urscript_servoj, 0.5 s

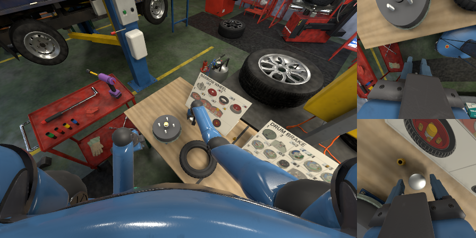R joints -13 32 48 -3 -66 10, 648 -92 46, 24 1 -97, 6 -100 0, 69. L joints 2 -16 141 1 -110 -70, 355 220 219, 26 -1 -97, -90 -36 -23, 23. Torso joints 840. Base. Camera 99 2 892, 53 2 -85, 3 -100 0
servoj([-0.2297, 0.5518, 0.8428, -0.0457, -1.1527, 0.1800]) # right
rq_move(68) # right
servoj([0.0314, -0.2815, 2.4539, 0.0185, -1.9145, -1.2223]) # left
rq_move(192) # left
set_torso([0.840])
set_base([0.000, 0.000, 0.0000])

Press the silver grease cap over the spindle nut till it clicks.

servoj([-0.2292, 0.5781, 0.7370, -0.0479, -1.0711, 0.1844]) # right
servoj([0.0305, -0.2818, 2.4542, 0.0181, -1.9145, -1.2216]) # left
set_base([0.000, 0.000, 0.0004])
